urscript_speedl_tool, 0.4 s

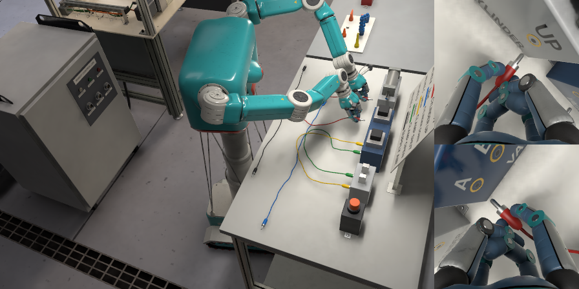R 394 1367 1263, 41 87 -28, -72 50 48, 0, tips 0 16 98, 15 0 127, 0 -16 72, -6 0 122. L 452 1369 1380, 46 86 -20, 79 -50 -35, 0, tips 0 -16 97, 12 0 125, 0 16 73, -11 0 125. Base. Camera 1437, -12 75 65, 99 16 0

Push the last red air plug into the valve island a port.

speedl(in_tool([0.027, 0.015, -0.007, 0.00, 0.02, 0.03]), a=5) # right
rq_move(255) # right
set_thumb([0.000, 0.000, 0.000]) # right
set_index([0.000, 0.000, 0.000]) # right
set_middle([0.000, 0.000, 0.000]) # right
set_ring([0.000, 0.000, 0.000]) # right
speedl(in_tool([-0.023, -0.015, -0.008, 0.00, -0.02, 0.03]), a=5) # left
rq_move(255) # left
set_thumb([0.000, 0.000, 0.000]) # left
set_index([0.000, 0.000, 0.000]) # left
set_middle([0.000, 0.000, 0.000]) # left
set_ring([0.000, 0.000, 0.000]) # left
set_base([0.024, -0.004, 0.063])
